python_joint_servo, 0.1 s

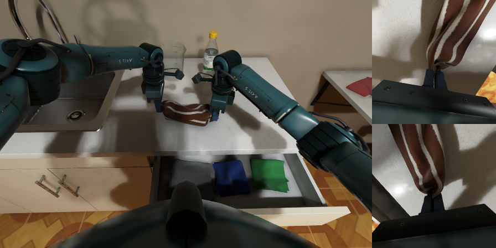R joints 59 14 -52 68 -129 100 -37, 558 -105 945, 1 3 -100, 97 -23 1, 4. L joints 91 8 -117 47 -70 70 -55, 602 103 944, 0 -1 -100, -100 1 0, 4. Torso joints 477. Base. Head 0 48. Camera 108 0 1403, 67 0 -74, 0 -100 0
right.servo_j([1.022, 0.239, -0.904, 1.186, -2.257, 1.751, -0.650])
right.gripper.move(0.004)
left.servo_j([1.580, 0.144, -2.049, 0.826, -1.215, 1.227, -0.963])
left.gripper.move(0.004)
torso.move(0.477)
base.move(0.000, 0.000, 0.000)
head.move(0.002, 0.838)

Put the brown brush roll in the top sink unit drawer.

right.servo_j([1.034, 0.241, -0.901, 1.195, -2.248, 1.768, -0.644])
right.gripper.move(0.005)
left.servo_j([1.596, 0.152, -2.046, 0.845, -1.214, 1.236, -0.954])
left.gripper.move(0.005)
head.move(0.002, 0.836)
